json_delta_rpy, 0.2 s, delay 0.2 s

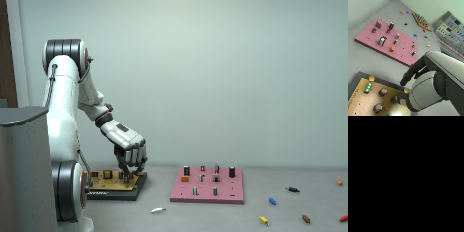R 695 4 74, 3 0 -100, -19 -98 0, 6, tips 28 44 177, 30 86 178, 8 57 91, -14 53 83, -30 54 77. Base. Camera -657 -344 593, 96 14 -23, 13 -99 -3

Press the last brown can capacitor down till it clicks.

{"arm": {"position": {"x": 18.0, "y": -32.6, "z": 12.2}, "rotation": {"roll": 0.1, "pitch": 0.4, "yaw": 10.5}, "grip": 0.11, "thumb": {"thumb_x": 2.4, "thumb_y": 18.4, "thumb_z": -1.5}}}
